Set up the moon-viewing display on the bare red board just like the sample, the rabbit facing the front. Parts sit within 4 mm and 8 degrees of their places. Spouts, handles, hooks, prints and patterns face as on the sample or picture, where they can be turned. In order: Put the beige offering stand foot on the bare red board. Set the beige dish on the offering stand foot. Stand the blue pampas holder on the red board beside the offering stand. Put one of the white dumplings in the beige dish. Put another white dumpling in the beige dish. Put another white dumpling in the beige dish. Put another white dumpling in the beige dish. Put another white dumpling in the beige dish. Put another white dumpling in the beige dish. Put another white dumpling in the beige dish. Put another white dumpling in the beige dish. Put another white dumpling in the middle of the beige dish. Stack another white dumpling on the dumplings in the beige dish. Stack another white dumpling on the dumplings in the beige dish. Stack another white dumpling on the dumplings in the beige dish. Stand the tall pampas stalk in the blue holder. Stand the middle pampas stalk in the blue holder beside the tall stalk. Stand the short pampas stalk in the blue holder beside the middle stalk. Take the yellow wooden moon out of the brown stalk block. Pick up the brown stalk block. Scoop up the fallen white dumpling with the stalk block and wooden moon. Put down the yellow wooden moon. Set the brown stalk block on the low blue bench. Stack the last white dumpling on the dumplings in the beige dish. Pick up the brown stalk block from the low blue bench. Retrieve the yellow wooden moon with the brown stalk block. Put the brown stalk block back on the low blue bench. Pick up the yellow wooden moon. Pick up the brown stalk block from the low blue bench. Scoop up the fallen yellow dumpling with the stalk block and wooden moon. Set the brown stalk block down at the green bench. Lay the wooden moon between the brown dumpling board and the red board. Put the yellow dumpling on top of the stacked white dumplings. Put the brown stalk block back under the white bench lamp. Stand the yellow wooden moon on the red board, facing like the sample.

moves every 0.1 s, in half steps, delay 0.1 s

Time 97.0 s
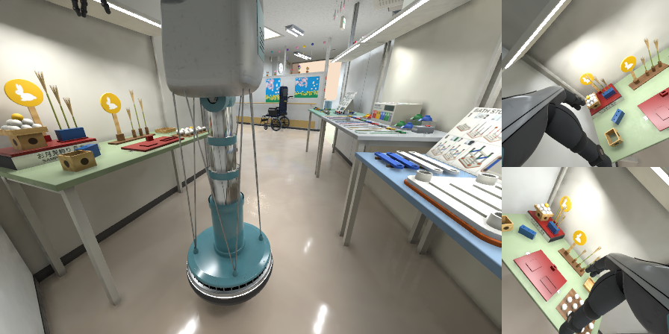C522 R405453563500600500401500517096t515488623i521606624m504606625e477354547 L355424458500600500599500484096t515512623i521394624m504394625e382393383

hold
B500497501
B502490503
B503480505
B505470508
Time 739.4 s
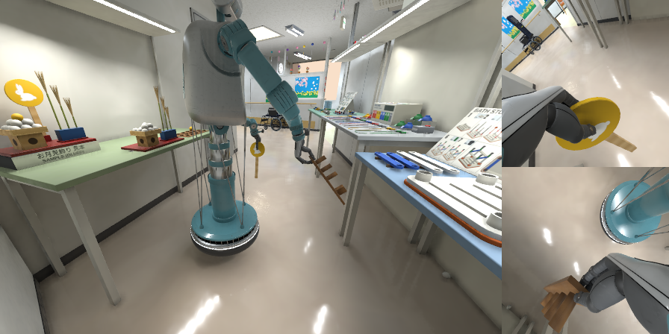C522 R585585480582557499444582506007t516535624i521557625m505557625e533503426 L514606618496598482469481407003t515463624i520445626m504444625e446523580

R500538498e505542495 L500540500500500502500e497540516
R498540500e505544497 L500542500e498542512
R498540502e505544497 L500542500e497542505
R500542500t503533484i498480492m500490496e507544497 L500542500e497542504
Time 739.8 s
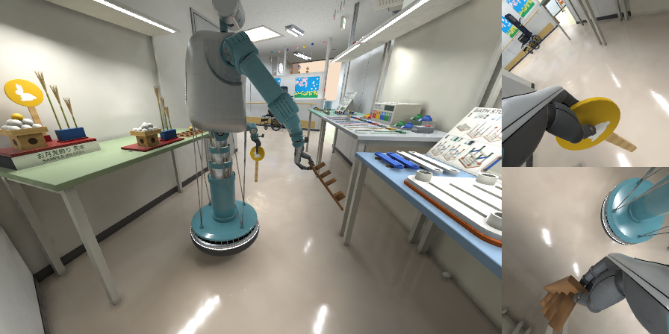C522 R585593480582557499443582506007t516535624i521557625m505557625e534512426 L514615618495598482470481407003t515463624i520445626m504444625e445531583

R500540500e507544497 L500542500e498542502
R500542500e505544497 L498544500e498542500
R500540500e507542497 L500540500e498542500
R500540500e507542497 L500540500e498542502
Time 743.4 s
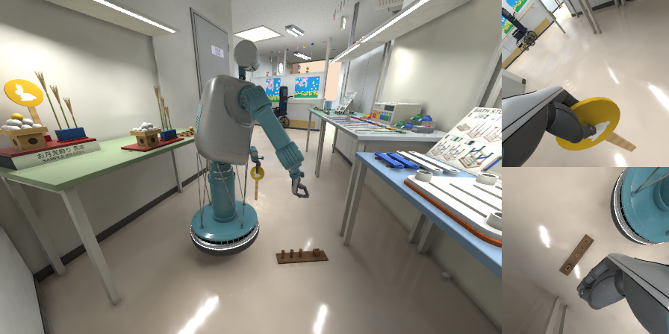C522 R584638480583556499444582506000t513546620i518552625m504551624e542558422 L514659618495598481469481407003t515463624i520445626m504444625e447578576

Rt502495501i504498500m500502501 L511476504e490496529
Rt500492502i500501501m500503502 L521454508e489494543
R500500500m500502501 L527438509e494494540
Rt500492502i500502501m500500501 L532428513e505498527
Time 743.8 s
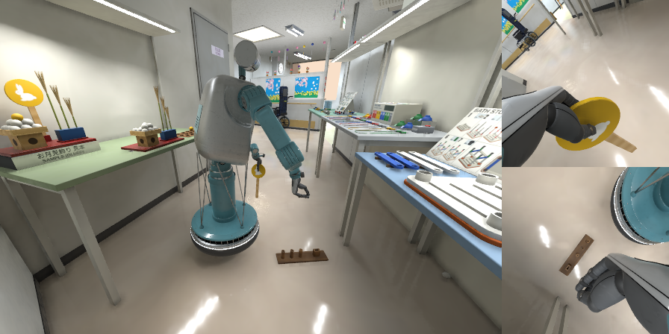C522 R585638480583556499444582506000t514540621i522552626m503553625e543558422 L517652619495598482469481407003t515463624i520445626m504444625e446577581

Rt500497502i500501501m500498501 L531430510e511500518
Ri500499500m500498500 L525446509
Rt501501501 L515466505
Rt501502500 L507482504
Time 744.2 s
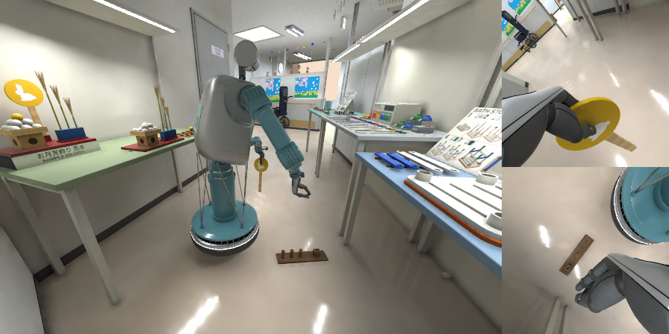C522 R585638480583556499444582506001t514536624i522552626m503551626e543558422 L522640621495598482470481407003t515463624i520445626m504444625e447577586

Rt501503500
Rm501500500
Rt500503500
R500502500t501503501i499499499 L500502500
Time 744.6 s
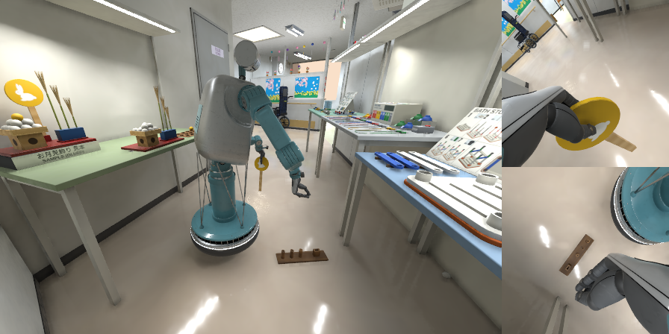C522 R585638480583556499444582506000t515539624i522552626m504551625e543558422 L523638622495598481470481407003t515463624i520445626m504444625e448577586

R498510500500500502500t500503501e502510500 L500510500e504510489
R498524500t500504501e504524499 L498524500e509526475
R498540500t502512496i499491497m500495498e506538499 L498540500500500502500e510540469
R498552500t503523489i498483493m500492496e506546501 L498552500e514546470
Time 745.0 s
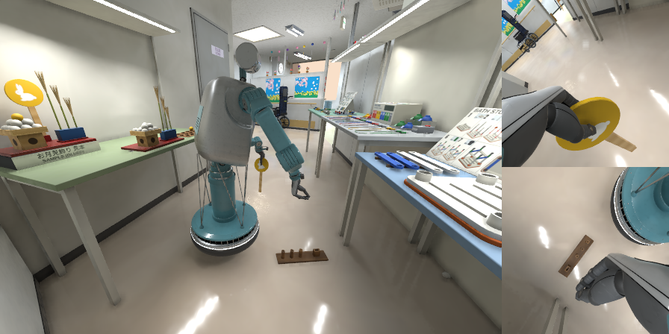C522 R584642480582557499443582506000t514541625i521552626m504551625e543560422 L523642622495598481470480407003t515463624i520445626m504444625e449579584

R498556500t502512494i499490496m500495498e506548501 L500556500e514546472
R500550500t501504498i499495498m500499499e506546499 L500548500e511544478
R500544500t501500499i499499499m500501500e507544497 L500544500e510542482
R500540500t501501499e509542498 L500540500e507540483
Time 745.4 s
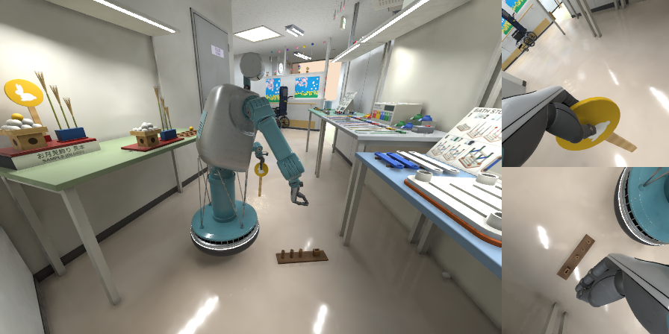C522 R584653480582557499443582506000t514542624i522550625m504549625e544570423 L522653622494598481470480407003t515463624i520445626m504444625e451589578

R500540500e509542498 L500540500e509540484
R502538500m500499500e507542497 L500538500e509540484
R502538500i500498500e507542497 L502538500e510540482
R502534500e507540495 L502534500e513540478
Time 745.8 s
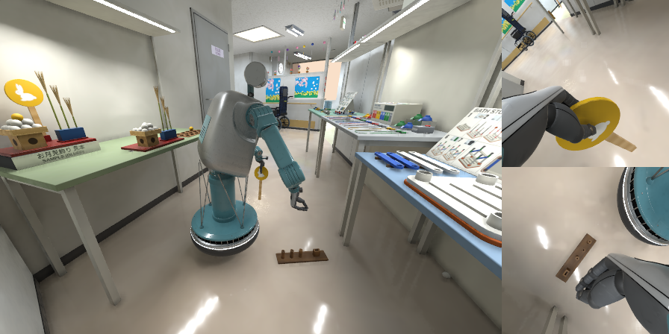C522 R584662480582557499443582506000t514541623i522551625m504549625e546579422 L522662622494598481470480407003t515463624i520445626m504444625e453597575

R502524500e509536494 L502524500e511538476
R502510500 L502510502500500498500e511522478
R502500500500500498500i499498499 L502500500
hold
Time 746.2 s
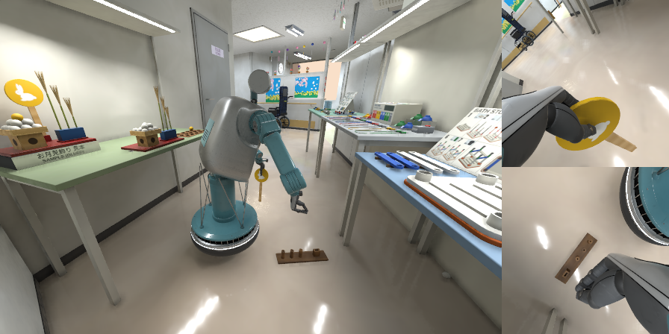C522 R585666480582557499443582506000t514541623i522550626m504549625e547586421 L523666622495598481470481407003t515463624i520445626m504444625e456605570

hold
hold
hold
R500502500 L504500499500502500500
L517498495500504500500
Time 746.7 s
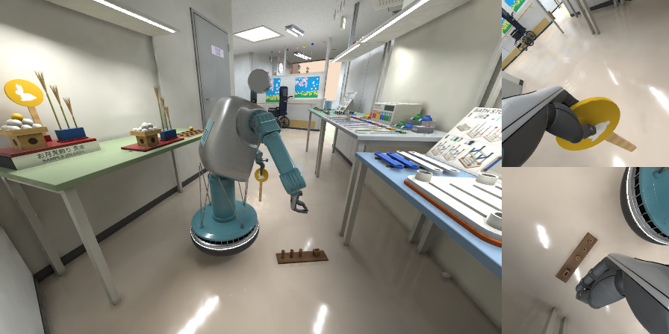C522 R585665480582557499444582506000t514541623i521550625m504549625e547586421 L523666622495598481469481407003t515463624i520445626m504444625e456604570

L535492489502508500500e516506511
L555486480502514500500e523508519
L571480473502518498500e531510527
L587472464502522498500e541510531
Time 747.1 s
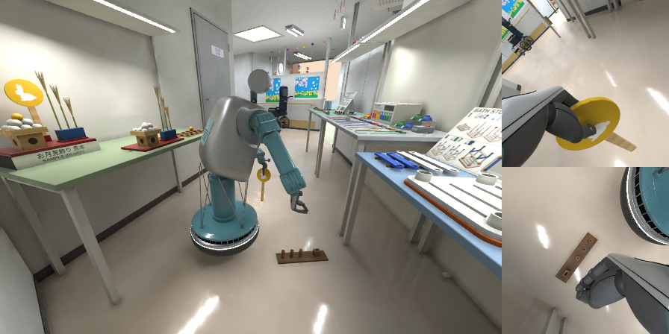C522 R585666480582557499444582506000t514541623i521550625m504549625e547586421 L530664619494598483464481409003t515463624i520445626m504444625e459606572

L597466452502528498500e548510536
L602462439503534496500e553508539
L603460425503538496500e557504540
L599456412503540496500e561500541
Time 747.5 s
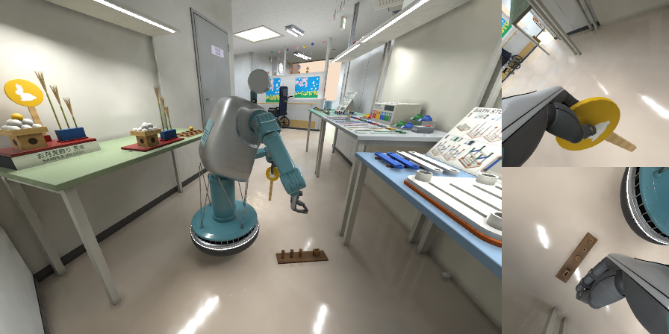C522 R585666480582557499444582506000t514541623i521550625m504549625e547586421 L550657610492599486446484417003t515463624i520445626m504444625e469608579

L589456402503544496500e561498543
L573462392503548495500e554494544
L555468387503550495500e548492544
L533478384503552495500e542488545
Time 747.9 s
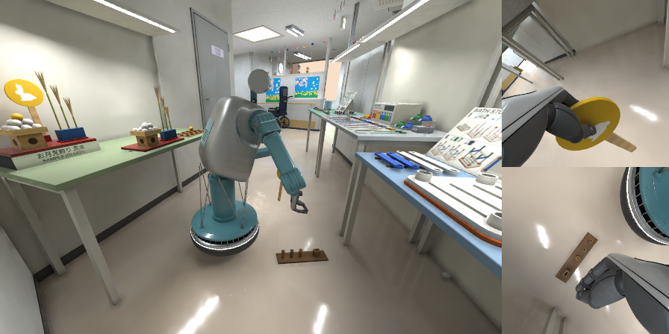C522 R585666480582557499444582506000t514541623i521550625m504549625e547586421 L569649590491599492422488438003t515463624i520445626m504444625e482607588

L512492388501552494500e533486549
L492506398500550492500e522484553
L471518411500548492500e511484555
L455530428499544494500e503482556
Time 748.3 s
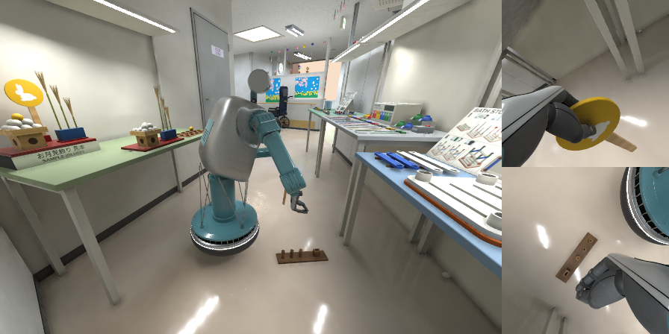C522 R585666480582557499444582506000t514541623i521550625m504549625e547586421 L573646567494600499405494470003t515463624i520445626m504444625e489604598

L446538446499540496500e499480557
L438542463497536495500e493478556
L435544477497530495500e487478555
L437542489497526495500e486478548
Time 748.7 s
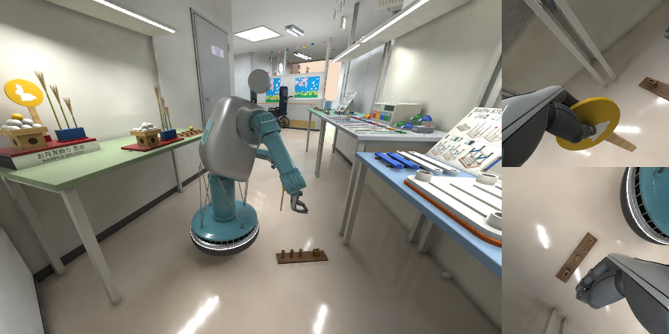C522 R585666480582557499444582506000t514541623i521550625m504549625e547586421 L562654555498600501400498500003t515463624i520445626m504444625e489600609

L441538498499522496500e487478542
L448532504498516498500e489480535
L458526508498512498500e491484527
L470520508498508500500e492490521
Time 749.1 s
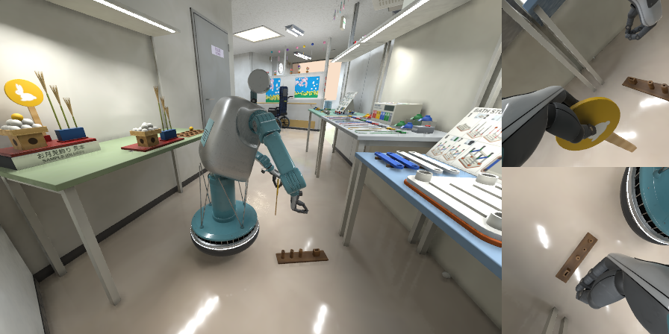C522 R585666480582557499444582506000t514541623i521550625m504549625e547586421 L550662554501600500401501516003t515463624i520445626m504444625e486596618

L483512505498506500500e496494511
hold
hold
hold
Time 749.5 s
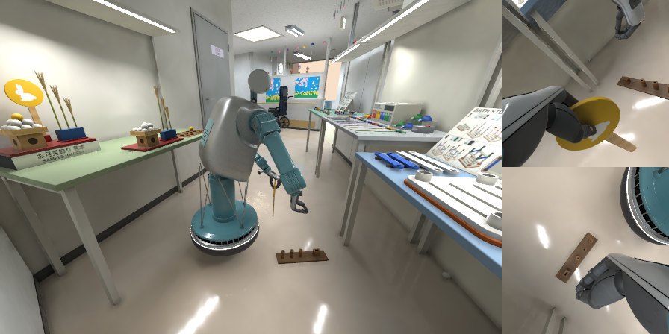C522 R585666480582557499444582506000t514541623i521550625m504549625e547586421 L546665555502600499402503521003t515463624i520445626m504444625e485594621

hold
R502500502500498498500
R508502510503496495500
R519502518506492491500
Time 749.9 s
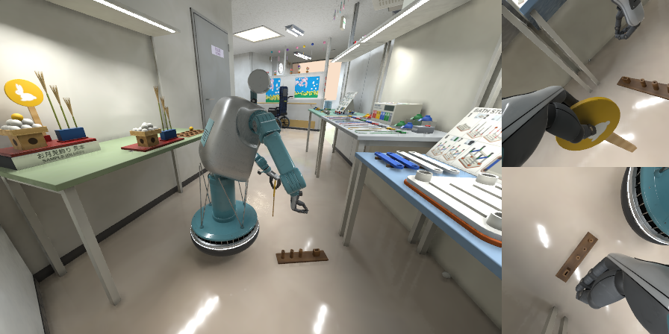C522 R585666481583556500444583506000t514541623i521550625m504549625e547586421 L546665555502600499402502520003t515463624i520445626m504444625e485594621

R527502528509488485500
R536502536510482480500
R540500547511478474500e489516514
R542496555515472468500e485518515
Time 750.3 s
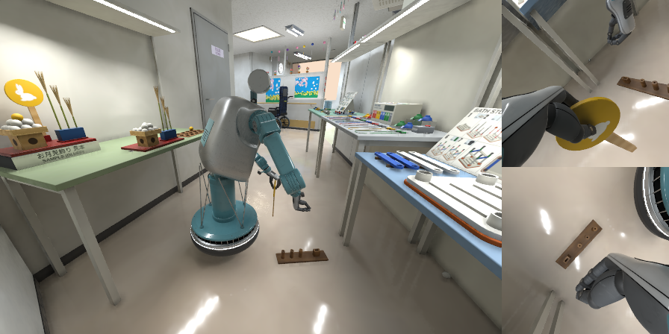C522 R592666488589545512454589506000t514541623i521550625m504549625e547587423 L546665555502600499402502520003t515463624i520445626m504444625e485594621

R538494565515464466500e486518518
R530492573513456464500e488520520
R520490582512450462500e487522522 Lt501479492m500505497
R509490586510446461500e487522526
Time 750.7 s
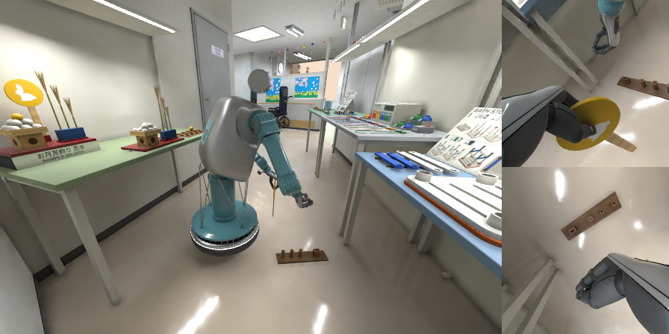C522 R599663503589520540476597506000t514541623i521550625m504549625e545591427 L546665555502600499402502520003t515463624i520445626m504444625e485594621

R501488586506446460500e484522529
R498488581504448462500e483524533
R493494576501450464500e480526537
R484506570495450466500e480526541
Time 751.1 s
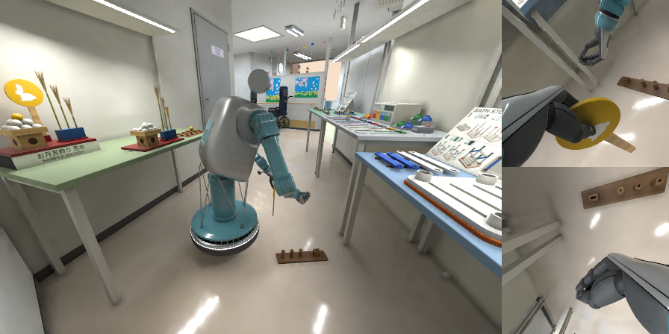C522 R599660522569494572502600506000t514541623i521550625m504549625e542596433 L546665555502600499402502520003t514463624i520445626m504444625e485594621

R471520564489450471500
R461534553484450476500
R449552543477450483500
R438564533472452488500e490514539
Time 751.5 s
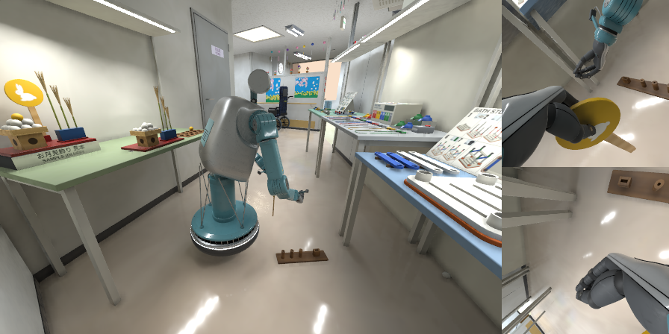C522 R591665536537491592519598502000t514541623i521550625m504549625e536602443 L546665555502600499402502520003t514463624i520445626m504444625e485594621

R433576519469452492500e479516543
R425586505466454497500e475514544
R424586495463456501500e480512541
R422584484462460505500e480510537
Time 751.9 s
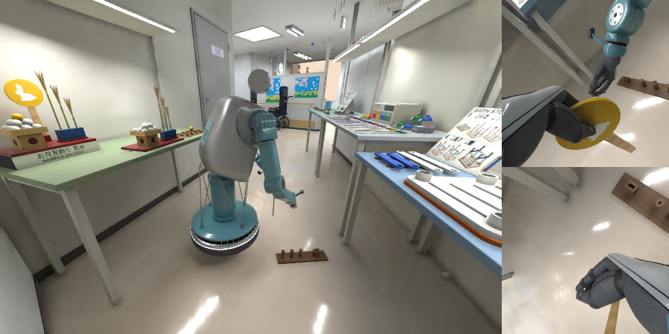C522 R574682539503512599526596487000t514541623i521550625m504549625e532605451 L546665555502600499402502520003t514463624i520445626m504444625e485594621

R424580474464464509500e483508535
R427572469465468511500e483506533
R431562468465472509500e484504529
R437552467469474510500e487504526
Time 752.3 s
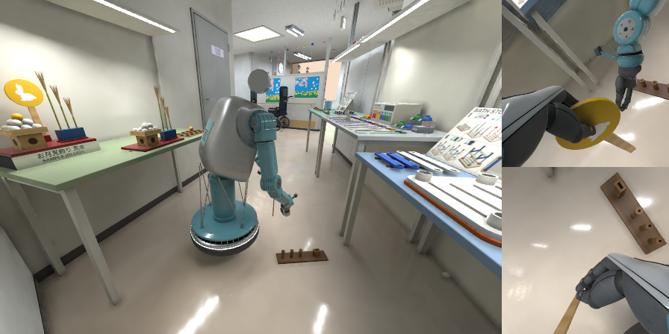C522 R557699534477536590525592470000t514541623i521550625m504549625e528607459 L546665555502600499402502520003t514463624i520445626m504444625e485594621

R445542469474478509500e489502522
R455532473480482508500e490502518
R465522479484488507500e493500513
R476514485489492506500e496500509
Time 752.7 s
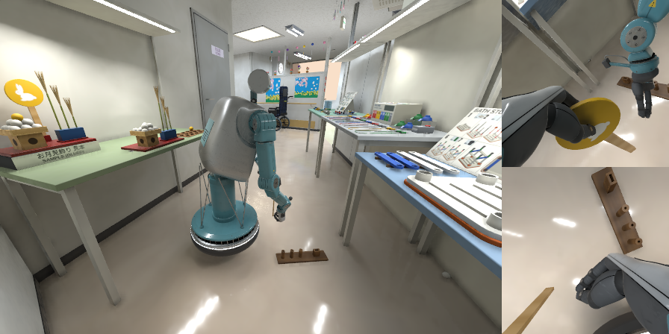C522 R546708527462549578525587458000t514541623i521550625m504549625e526608463 L546665555502600499402502520003t514463624i520445626m504444625e485594621

R487506491493496503500
hold
hold
hold
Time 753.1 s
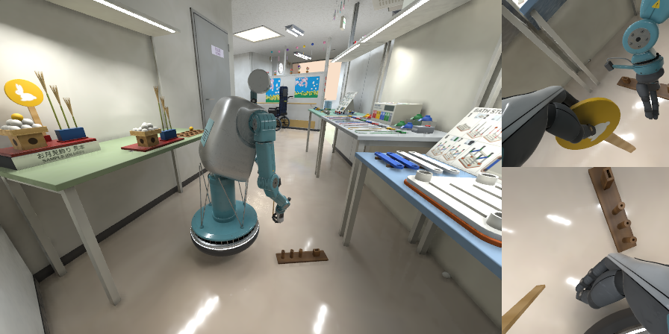C522 R543709525459551575524586455000t514541623i521550625m504549625e525608464 L546665555502600499402502520003t514463624i520445626m504444625e485594621

Lt503479492m500505498 B501501498
B505504490
B510510478
B517516464
B523520452
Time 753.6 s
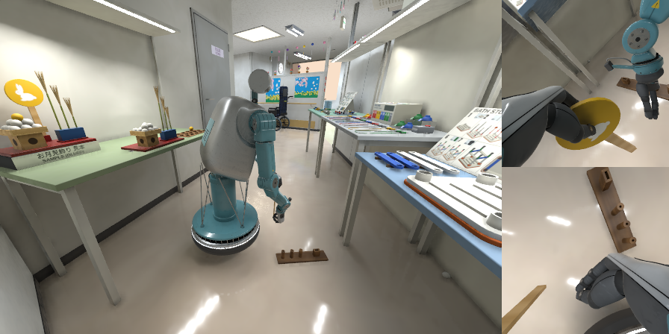C522 R545709525462551577523586454000t514541623i521550625m504549625e525608465 L549665555502600499403502524003t515463624i520445626m504444625e490594623

B528524443
B531527435
B534529429
B535530427
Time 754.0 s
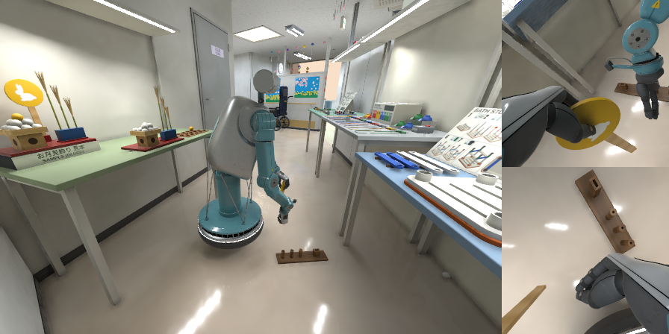C522 R555709523475551582515586451000t514541623i521550625m504549625e524608467 L563665552502600498408502540003t515463624i520445626m504444625e517594629

B536530427
B535529428
B532527433
B528524440
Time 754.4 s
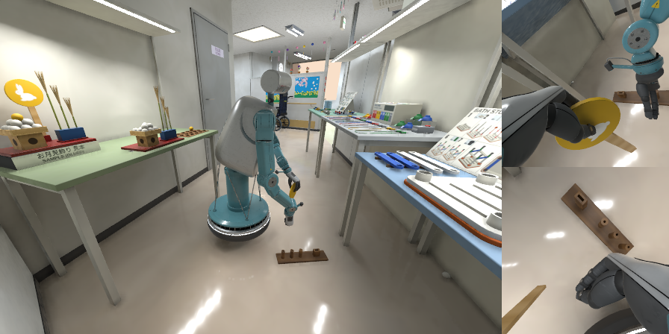C522 R567709518494551586504586449000t514541623i521550625m504549625e525608470 L581665544501600498419502559003t515463624i520445626m504444625e553594629

B524521449
B519517460
B513512472
R500500500 B507506485
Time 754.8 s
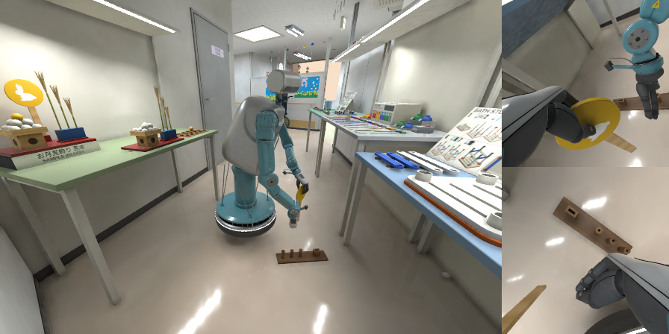C522 R574709512508551585495586449000t514541623i521550625m504549625e525608472 L593665536501600498430502571003t515463624i520445626m504444625e579594624

B503502493
B503503489
B508508477
B513513464
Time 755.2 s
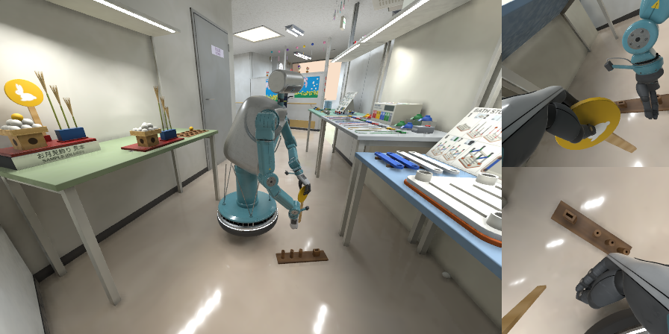C522 R575709510511551585493586449000t514541623i521550625m504549625e525608472 L595665533501600498433502574003t515463624i520445626m504444625e585594622

B518516453
B522518443
B524520435
B526522429
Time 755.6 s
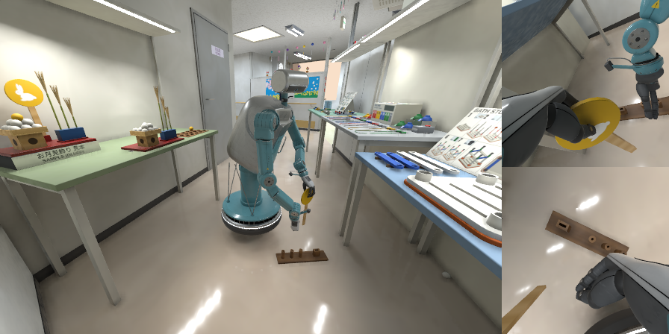C522 R578709504523551583486586450000t514541623i521550625m504549625e523608473 L601665523501600498444502583003t515463624i520445626m504444625e603594613

B528523426
B528524425
B528523426
B527522429
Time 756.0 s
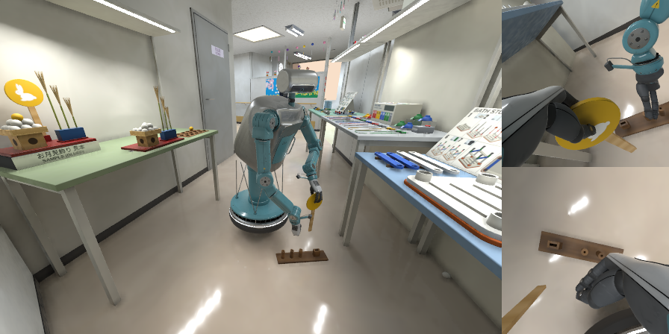C522 R581709492541551576476586455000t514541623i521550625m504549625e520608474 L608665506500600498463502593003t515463624i520445626m504444625e630594593

B525521434
B521519441
B518515450
B514512461
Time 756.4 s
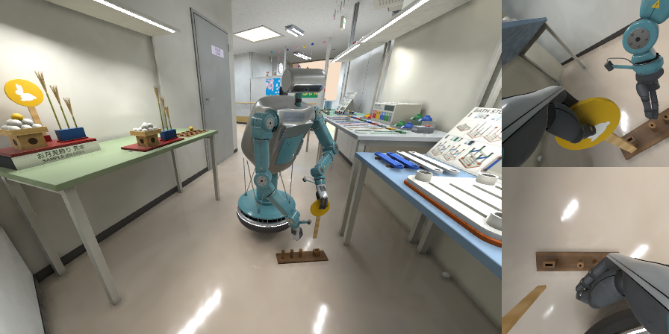C522 R581709480555551566467586461000t514541623i521550625m504549625e518608475 L610665489500600498483502599003t515463624i520445626m504444625e649594570

B510509472
B505505485
hold
hold
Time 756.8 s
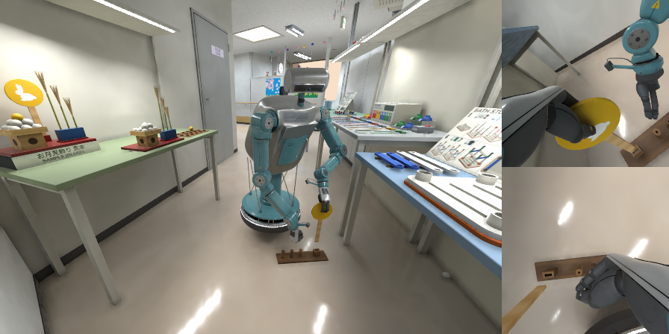C522 R580709475561551560463586464000t514541623i521550625m504549625e517608476 L610665481499600498492502600003t515463624i520445626m504444625e656594558

L502510500 B500500500
Rt501503500i499497499 L502522498498500500500
L503530496
Rt501503499i500498499 L505534497496500499500
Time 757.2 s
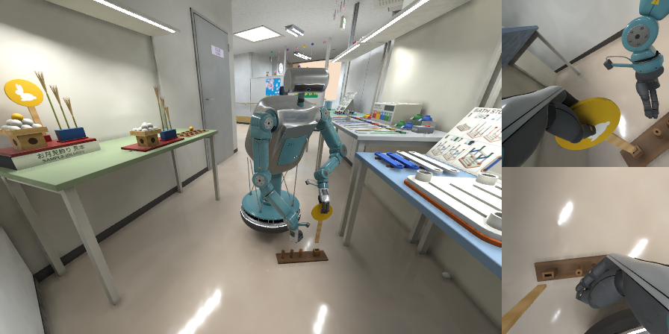C522 R580709475561551560463586464000t514541624i521551625m504549625e517608476 L610667481499600497492503600003t515463624i520445626m504444625e655595558

L507538497
L504536499
L500528498
L500520500
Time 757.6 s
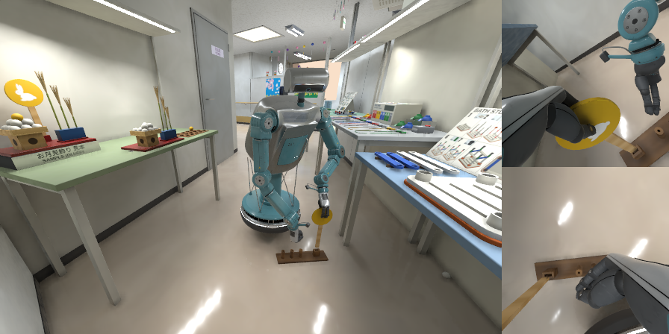C522 R580709475561551560463586464000t514541623i521551625m504549625e517608476 L611675481500600496492504600003t515463624i520445626m504444625e652597558

L500516500
L500514500
L500508500
hold
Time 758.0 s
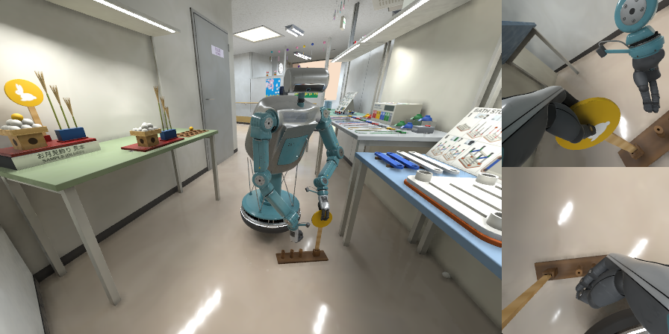C522 R580709475561551560463586464000t514541623i521551625m504549625e517608476 L611679480500600496493504600003t515463624i520445626m504444625e651598558

hold
L500500500
L500502500
L500504500
L500504500
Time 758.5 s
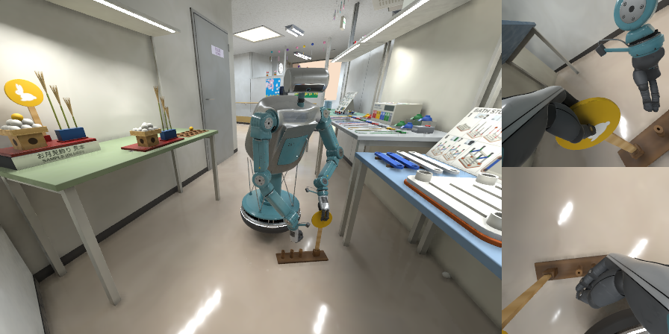C522 R580709475561551560463586464000t514541623i521551625m504549625e517608476 L611679480500600496492504600003t515463624i520445626m504444625e650598558

L500504500
L500504500
hold
L500502500
